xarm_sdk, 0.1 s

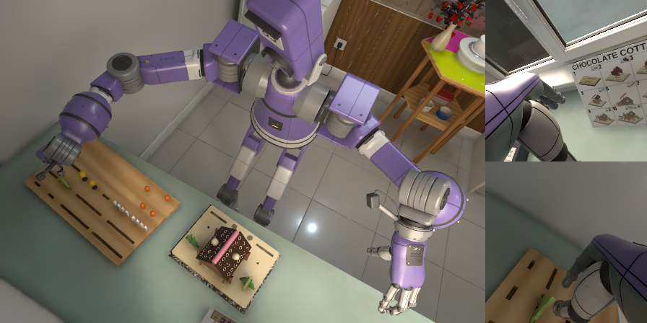R 538 -521 113, -1 0 -100, -13 -99 0, 10, tips 15 29 124, 15 65 125, 6 43 74, -10 40 66. L 463 399 396, 0 0 -100, -86 -50 0, 96, tips 15 12 123, 21 -106 124, 4 -106 125, -13 -107 122. Base. Camera 802 145 1057, -55 -16 -82, -47 87 14
right.set_servo_cartesian([538.4, -521.1, 112.9, -179.9, 0.5, -7.3])
right.set_gripper_position(88)
right.move_thumb(14.9, 29.0, 124.1)
right.move_index(15.2, 64.6, 125.3)
right.move_middle(6.4, 43.4, 74.1)
right.move_ring(-9.9, 40.2, 65.5)
left.set_servo_cartesian([463.3, 399.0, 396.0, -180.0, -0.2, -59.8])
left.set_gripper_position(850)
left.move_thumb(15.1, 12.0, 123.1)
left.move_index(21.1, -105.7, 124.2)
left.move_middle(4.0, -106.2, 125.3)
left.move_ring(-12.5, -106.9, 121.5)
base.move(0.0, 0.0, 0.0)

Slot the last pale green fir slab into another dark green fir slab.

right.set_servo_cartesian([538.8, -523.8, 101.9, -180.3, 0.3, -7.5])
right.move_thumb(14.6, 29.6, 124.1)
right.move_index(15.0, 64.0, 125.3)
right.move_middle(6.4, 43.4, 74.2)
right.move_ring(-10.5, 40.6, 65.0)
left.set_servo_cartesian([463.2, 399.2, 395.9, -180.0, -0.2, -59.8])
